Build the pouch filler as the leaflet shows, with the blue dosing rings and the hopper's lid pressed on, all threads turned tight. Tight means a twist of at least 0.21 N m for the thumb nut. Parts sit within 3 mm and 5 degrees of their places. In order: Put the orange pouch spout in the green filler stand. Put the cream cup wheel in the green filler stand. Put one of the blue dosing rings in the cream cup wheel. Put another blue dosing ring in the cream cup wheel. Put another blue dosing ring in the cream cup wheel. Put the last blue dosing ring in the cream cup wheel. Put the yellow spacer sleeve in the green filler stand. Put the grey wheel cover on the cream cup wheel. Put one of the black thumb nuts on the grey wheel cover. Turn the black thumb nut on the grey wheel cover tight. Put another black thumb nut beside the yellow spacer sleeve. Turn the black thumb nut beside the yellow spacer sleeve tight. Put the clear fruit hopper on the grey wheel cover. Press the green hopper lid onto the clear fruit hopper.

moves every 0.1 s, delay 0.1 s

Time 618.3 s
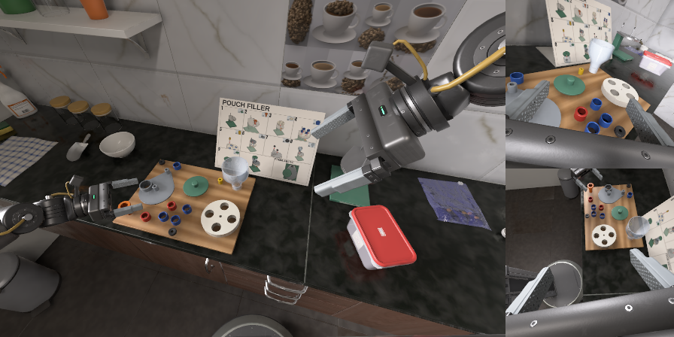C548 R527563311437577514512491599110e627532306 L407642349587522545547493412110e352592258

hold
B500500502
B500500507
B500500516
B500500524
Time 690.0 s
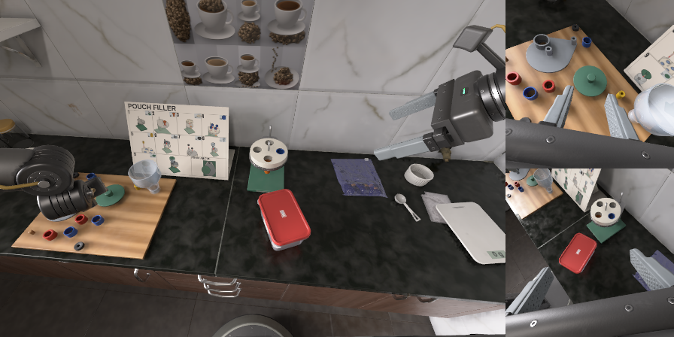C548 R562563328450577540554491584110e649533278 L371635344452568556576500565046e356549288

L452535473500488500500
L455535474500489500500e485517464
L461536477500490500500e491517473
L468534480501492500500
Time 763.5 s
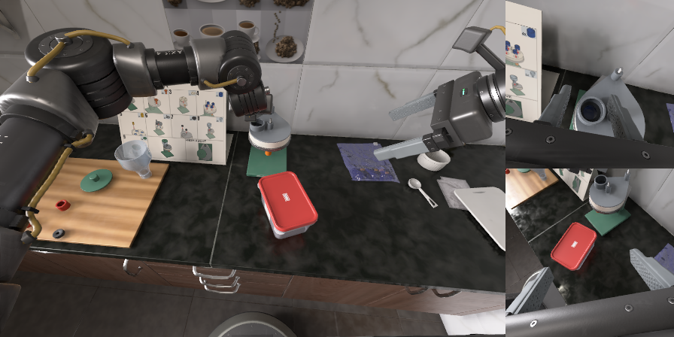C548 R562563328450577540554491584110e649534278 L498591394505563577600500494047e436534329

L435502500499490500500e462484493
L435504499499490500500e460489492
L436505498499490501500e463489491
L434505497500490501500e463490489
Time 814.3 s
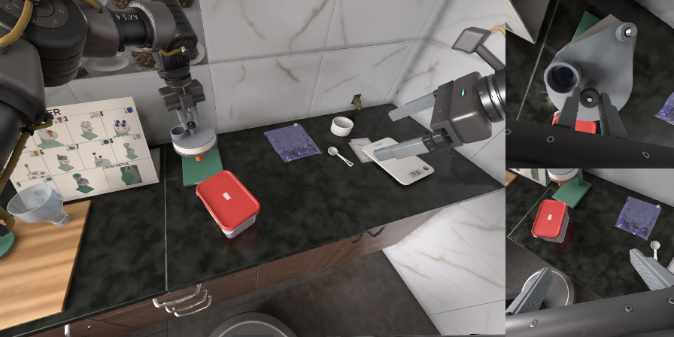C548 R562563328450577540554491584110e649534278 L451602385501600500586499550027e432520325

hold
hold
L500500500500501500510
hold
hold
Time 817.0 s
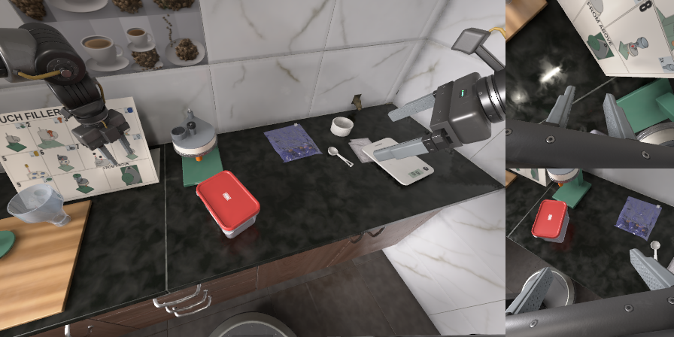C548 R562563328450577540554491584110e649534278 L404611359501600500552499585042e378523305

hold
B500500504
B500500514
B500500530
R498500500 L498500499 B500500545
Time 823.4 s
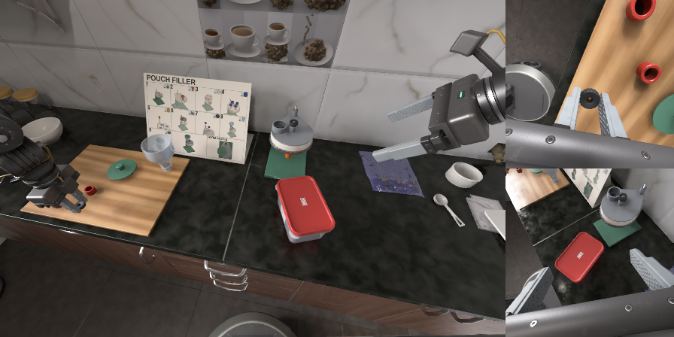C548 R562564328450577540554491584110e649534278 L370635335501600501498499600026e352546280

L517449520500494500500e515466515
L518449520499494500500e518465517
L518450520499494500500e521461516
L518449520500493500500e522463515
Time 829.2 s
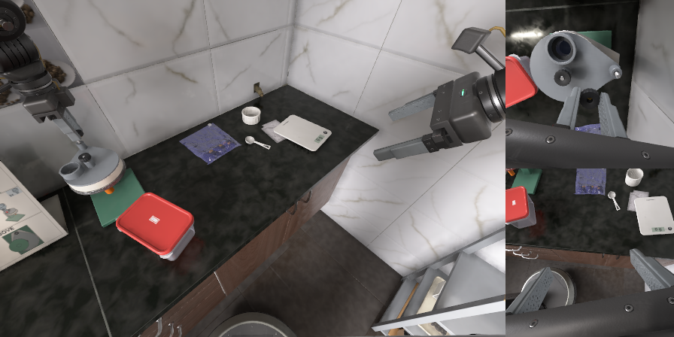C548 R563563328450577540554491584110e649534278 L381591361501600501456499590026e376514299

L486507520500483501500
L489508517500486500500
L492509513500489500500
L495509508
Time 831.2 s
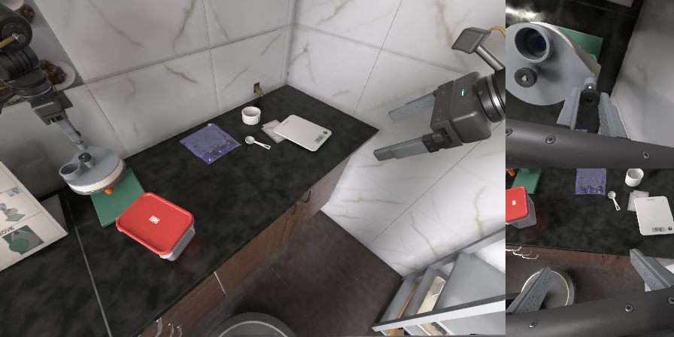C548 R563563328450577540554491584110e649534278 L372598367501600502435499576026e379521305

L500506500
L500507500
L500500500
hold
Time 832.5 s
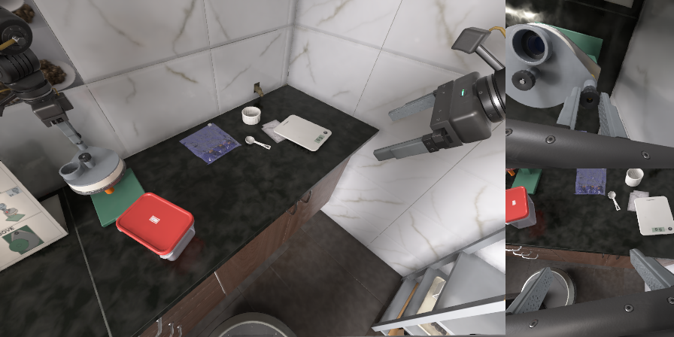C548 R563563328450577540554491584110e649534278 L372599367500600502435499576026e378521304

L500500502
L499500501
hold
L499500499
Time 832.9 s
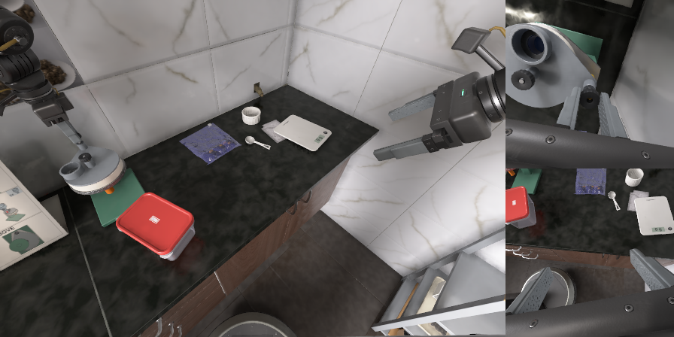C548 R563563328450577540554491584110e649534278 L372599367501600502435499576026e379522305

L499500498
L500500498
L502500499
L502500500
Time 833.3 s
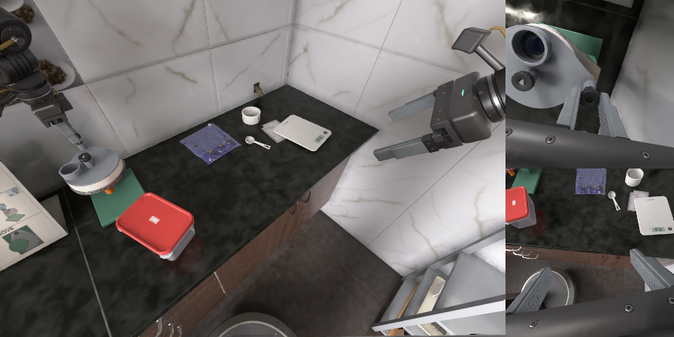C548 R563563328450577540554491584110e649534278 L372599367501600502435499576026e378522304

L501501501
hold
hold
hold
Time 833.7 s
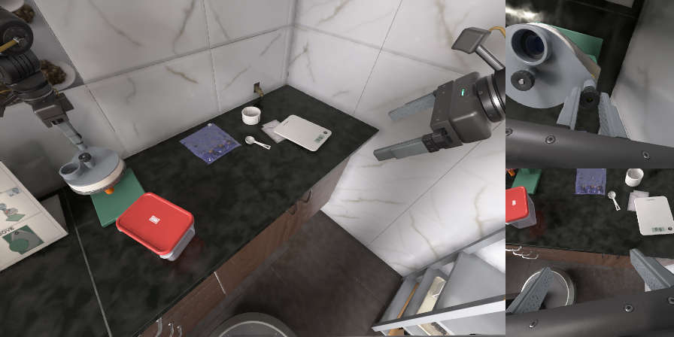C548 R563563328450577540554491584110e649534278 L372600367501600502435499576026e378522305

hold
hold
L500501500
L500504500
L500505500
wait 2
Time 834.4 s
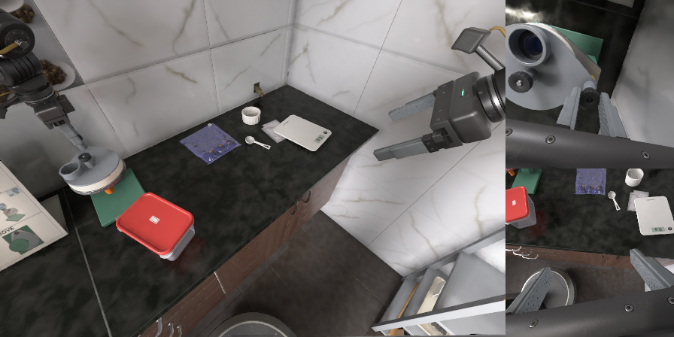C548 R563563328450577540554491584110e649534278 L372601367501600502435499576026e378523305

hold
hold
hold
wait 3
L501500500500516500500
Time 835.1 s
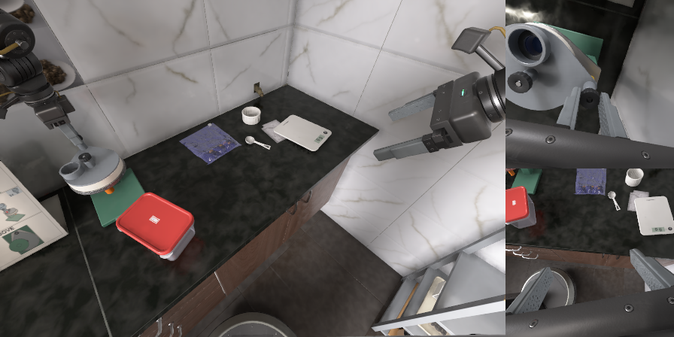C548 R563563328450577540554491584110e649534278 L372601367501600502435499576026e378523305

L501500500500532500500
L501500500500543500500
L501500501500544500500
L501500501500545500500
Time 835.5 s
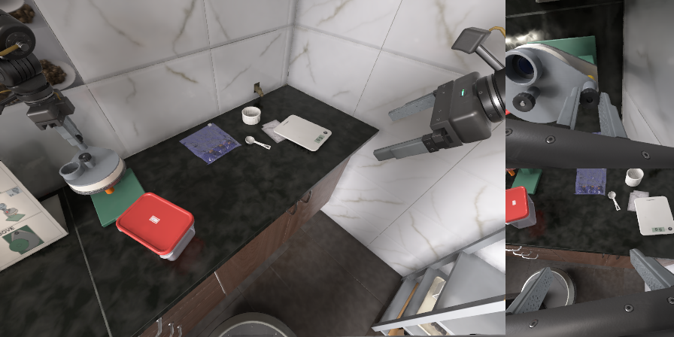C548 R563563328450577540554491584110e649534278 L372601367501600502470499595026e379522305

L501500501500542500510
L501500500500527500500
L501500500500508500500
L500500500500480500500
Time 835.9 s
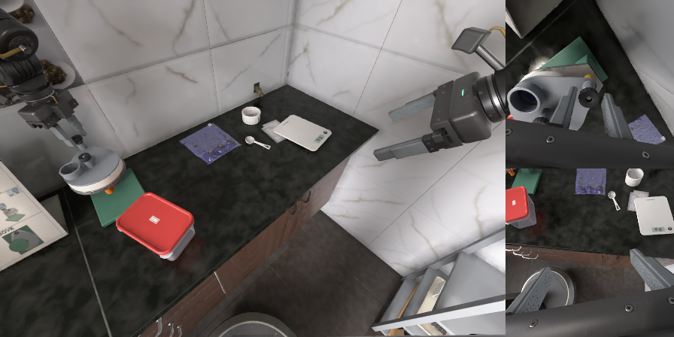C548 R563563328450577540554491584110e649534278 L372601367502600501515499599036e380520305

L499500500500457500500
L499500500500444500500
L499500500500441500500
L500500500500442500500e497505500
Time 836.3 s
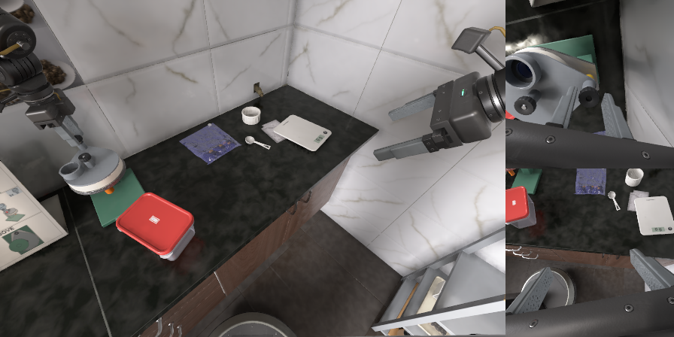C548 R563563328450577540554491584110e649534278 L372601367501600502462499593036e379522305

L500500500500441500500
L500500499500441500500e500500501
L500500499500441500500
L500499500500441500500e503497502
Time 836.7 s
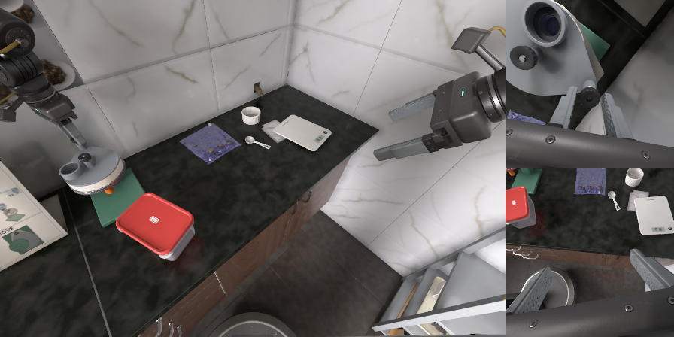C548 R563563328450577540554491584110e649534278 L372601367500600502408499540036e378524305

L500500500500441500500e504498503
L499500500500441500500e504498502
L500500499500441500500e503500502
L500500499500441500500
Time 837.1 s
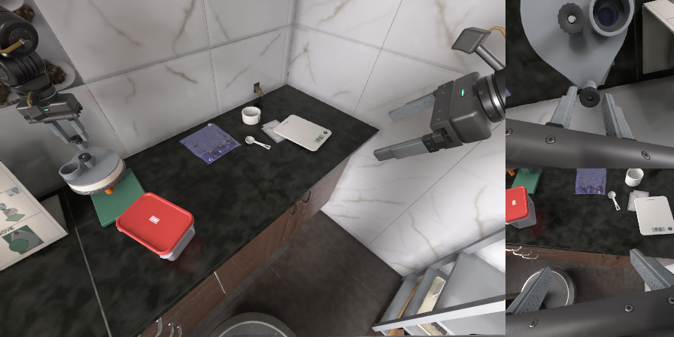C548 R563563328450577540554491584110e649534278 L372601367498600501407499465036e379523306

L500500499500444500479e502503503
L500500500500461500500
L500500500500481500500
hold
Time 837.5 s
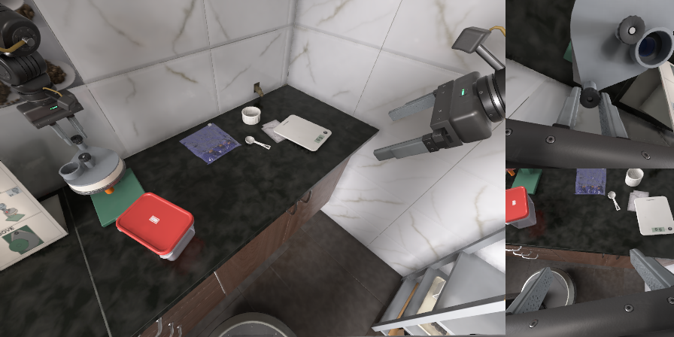C548 R563563328450577540554491584110e649534278 L372601367498600500445499416027e380525307

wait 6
L499499500
hold
hold
L499499500500521500500
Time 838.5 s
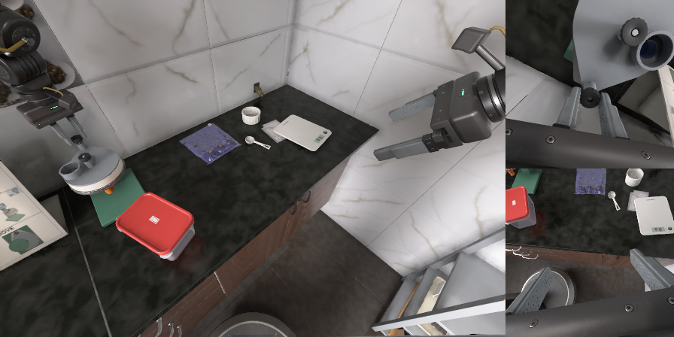C548 R563563328450577540554491584110e649534278 L372601367498600500446499416027e379525307

L500499500500543500500
L500499500500558500500
L500499500500560500500e500489496
L500499500500560500500
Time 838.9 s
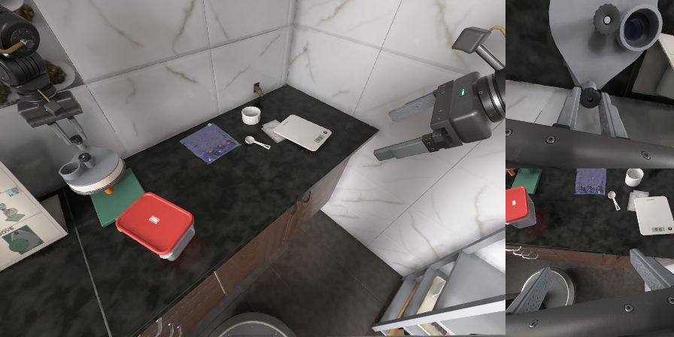C548 R563563328450577540554491584110e649534278 L372601367498600501410499455027e379522306

L500499500500560500500
L500499500500559500500
L500499500500560500500e501497500
L500499500500559500500
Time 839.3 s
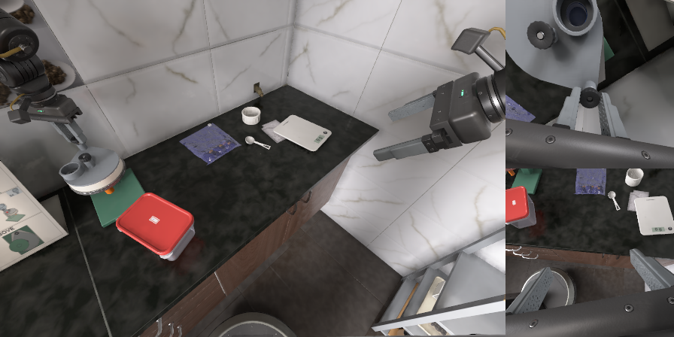C548 R563563328450577540554491584110e649534278 L372601367499600502403499523027e379520305

L500499500500560500500e500502501
L500499500500559500500
L500499500500560500500e501503503
L500499500500560500500
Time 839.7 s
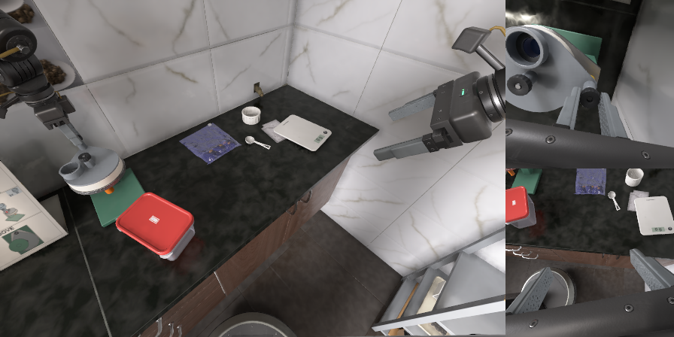C548 R563563328450577540554491584110e649534278 L372601367501600502447499585027e379520304

L500499500500556500510e502502503
L500499500500537500509
L500499500500512500500
L500500500499480500500
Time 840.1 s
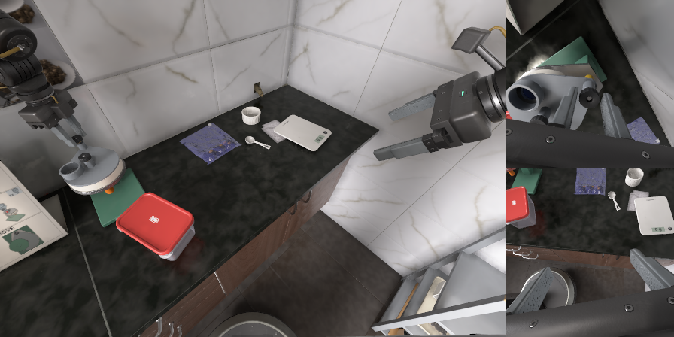C548 R563563328450577540554491584110e649534278 L372601367502600501513498599036e380520305

L500500500500457500500
L500500500500443500500
L499501499500440500500
L499500499499439500500e499505501
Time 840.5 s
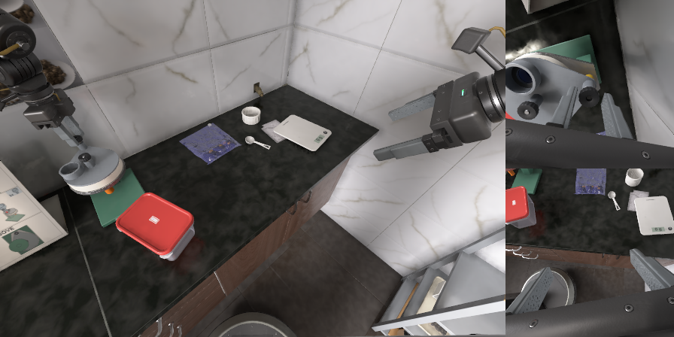C548 R563563328450577540554491584110e649534278 L372601367501600502461499592036e378524305

L500500500499440500500
L500500500500440500500e501497500
L500500500500440500500
L500499499500440500500e502496500
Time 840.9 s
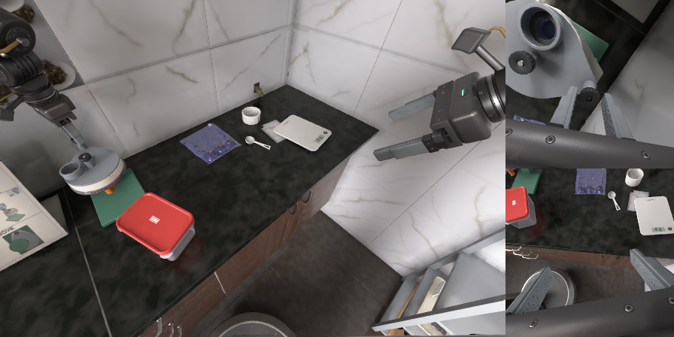C548 R563563328450577540554491584110e649534278 L372601367500600502407499537036e378524305

L500500500500440500500e503498501
L500500500500440500500
L500500500500440500500e502501502
L500500499500440500500
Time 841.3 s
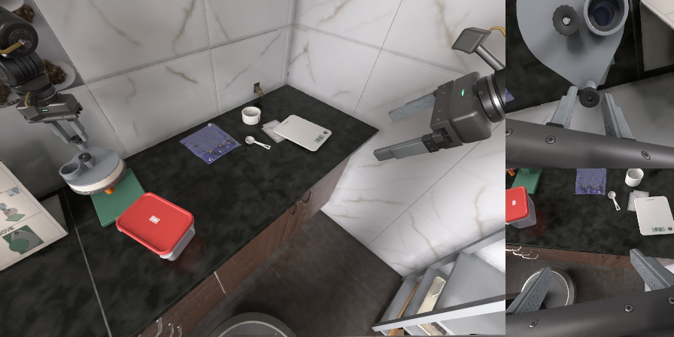C548 R563563328450577540554491584110e649534278 L372601367498600501408499460036e379524306

L500500499500444500479e502502502
L500500499500461500500
L500500500500481500500
hold
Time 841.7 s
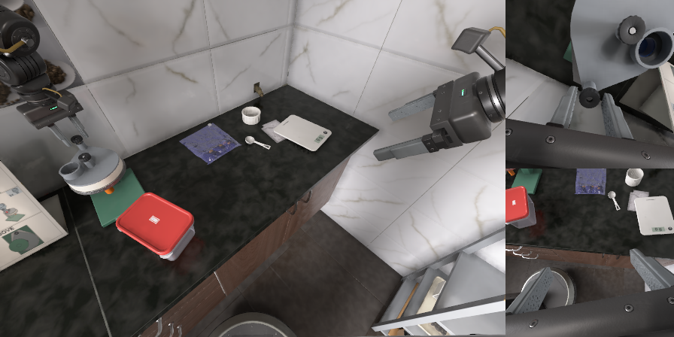C548 R563563328450577540554491584110e649534278 L372601367498600500447499415032e379525307

hold
hold
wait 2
L500499500500522500500
L500500500500544500500
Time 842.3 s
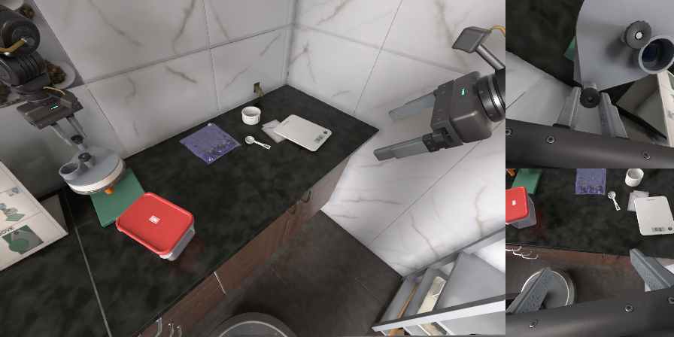C548 R563563328450577540554491584110e649534278 L372601367498600500450499413027e379525307

L500500500500559500500
L500500500500560500500e501488496
L500500500500561500500
L500500500500561500500
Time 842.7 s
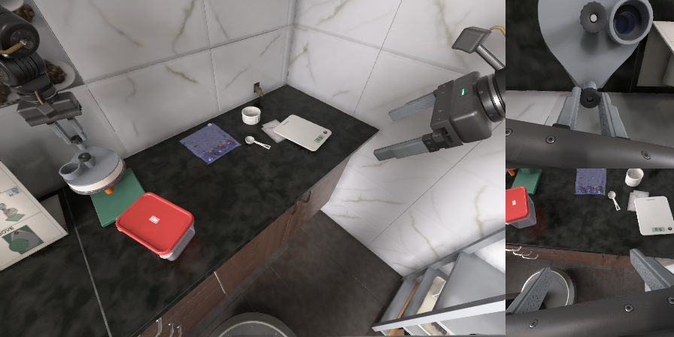C548 R563563328450577540554491584110e649534278 L372601367498600501408499460027e379523306

L500500500500561500500
L500500500500561500500e499499499
L500500500500561500500
L500500500500560500500e499503501
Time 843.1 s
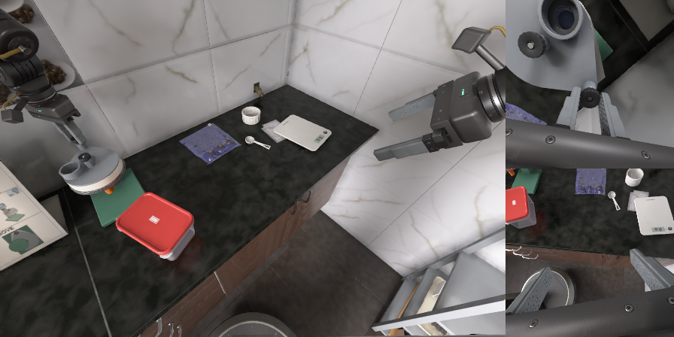C548 R563563328450577540554491584110e649534278 L372601367500600502408499539027e379519305

L500500500500561500500e500503502
L500500500500561500500
L500500500500561500500e502500502
L500500500500556500510
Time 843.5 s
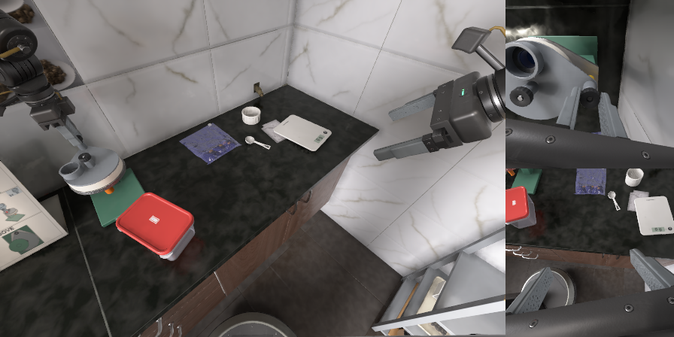C548 R563563328450577540554491584110e649534278 L372601367501600502464499593027e379520305

L500500500500537500500
L500500500500512500500
L500500500500480500500
L500500500500457500500
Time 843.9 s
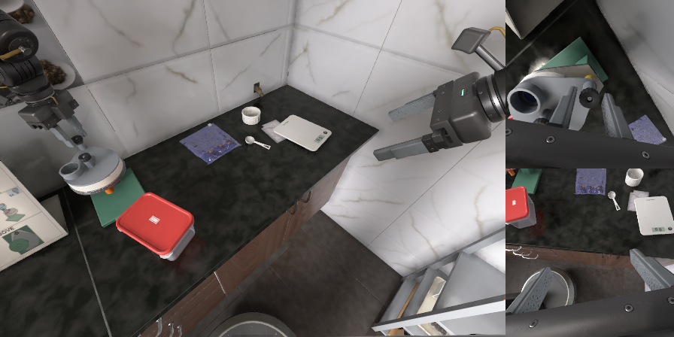C548 R563563328450577540554491584110e649534278 L372601367502600501515499599037e380520305

L500500500500443500500
L500499500500440500500
L499500500500440500500e497507501
L500500500500440500500
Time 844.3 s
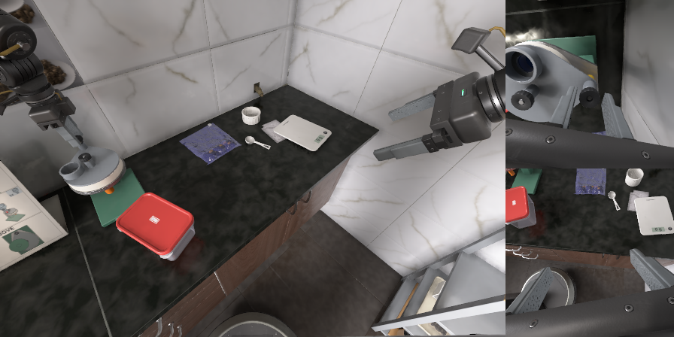C548 R563563328450577540554491584110e649534278 L372601367501600502452499588037e378523305

L500500500500440500500e501500501
L500500500500441500500
L500499500500440500500e503497501
L500500499500440500500
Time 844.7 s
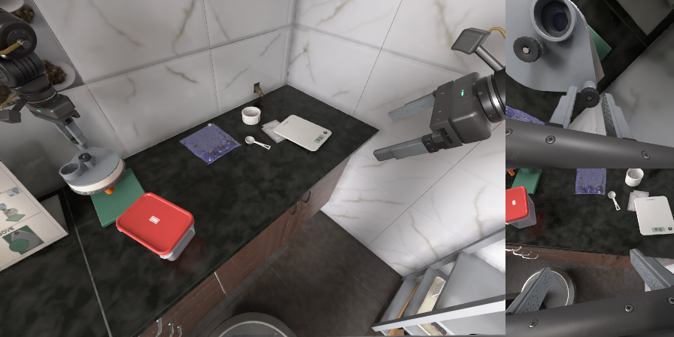C548 R563563328450577540554491584110e649534278 L372601367499600502404499528037e378524305

L500499499500440500500e503498501
L500500499500440500500
L500500500500440500500e503501502
L500500500500444500478
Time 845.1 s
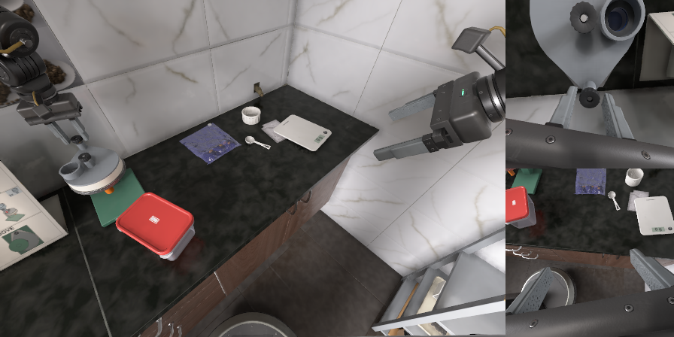C548 R563563328450577540554491584110e649534278 L372601367498600501412499452037e379524306

L499500500500461500500e502499501
L500500500500480500500
hold
hold
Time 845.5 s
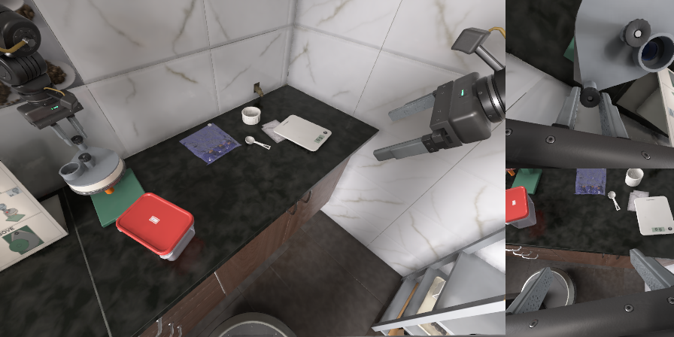C548 R563563328450577540554491584110e649534278 L372601367498600500451498413027e380525307

hold
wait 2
L501500500500523500500
L501500500500545500500
L501500500500559499500
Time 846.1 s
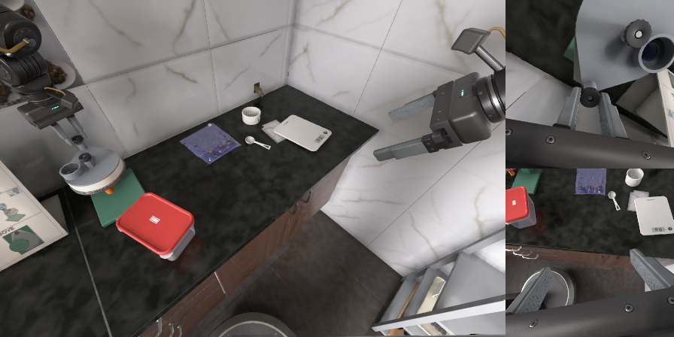C548 R563563328450577540554491584110e649534278 L372601367498600500445498416026e380525307

L501500500500561499500e500490495
L501500500500562500500
L501500500500562500500
L501500500500561500500
